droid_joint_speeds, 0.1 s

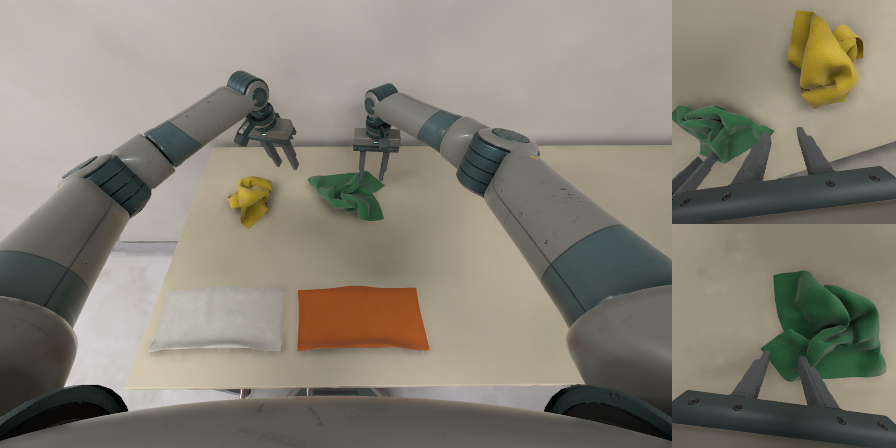R joints 72 8 -81 42 73 -81 37, 773 -114 836, -1 0 -100, 7 100 0, 52. L joints 65 24 -64 71 65 -82 21, 763 151 900, 17 -17 -97, 34 93 -10, 48. Torso joints 776. Base. Head 0 55. Camera 127 1 1490, 57 0 -82, 0 -100 0

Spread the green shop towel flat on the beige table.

[0.00, 0.03, 0.00, 0.07, -0.01, -0.01, 0.04, 0.59, 0.00, 0.02, 0.00, 0.04, 0.00, -0.01, 0.03, 0.63, 0.000, 0.000, 0.000, 0.00, 0.00, 0.00]
